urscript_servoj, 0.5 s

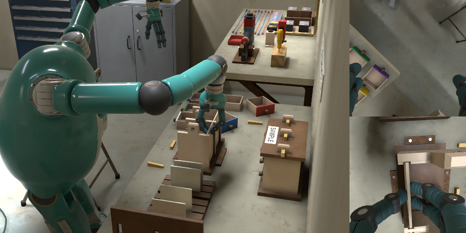R joints 97 49 -75 81 100 -91 -106, 518 -136 139, -6 3 -100, -93 36 7, 0, tips 0 -8 145, 12 9 146, -12 9 146. L joints 109 108 -81 103 111 -103 -46, 352 465 284, 0 0 -100, -41 91 0, 126, tips 0 75 145, 12 -74 147, -12 -74 147. Torso joints 478. Base. Camera 312 -1540 885, 5 90 -44, 100 -7 -2
servoj([1.6909, 0.8549, -1.3030, 1.4176, 1.7520, -1.5882, -1.8545]) # right
rq_move(255) # right
set_thumb([0.000, -0.008, 0.145]) # right
set_index([0.012, 0.009, 0.146]) # right
set_middle([-0.012, 0.009, 0.146]) # right
servoj([1.9092, 1.8846, -1.4167, 1.7967, 1.9402, -1.8011, -0.7944]) # left
rq_move(0) # left
set_thumb([0.000, 0.075, 0.145]) # left
set_index([0.012, -0.074, 0.147]) # left
set_middle([-0.012, -0.074, 0.147]) # left
set_torso([0.478])
set_base([0.000, 0.000, 0.0000])

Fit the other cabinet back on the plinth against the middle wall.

rq_move(224) # right
set_thumb([0.000, -0.016, 0.145]) # right
set_index([0.012, 0.016, 0.146]) # right
set_middle([-0.012, 0.016, 0.146]) # right
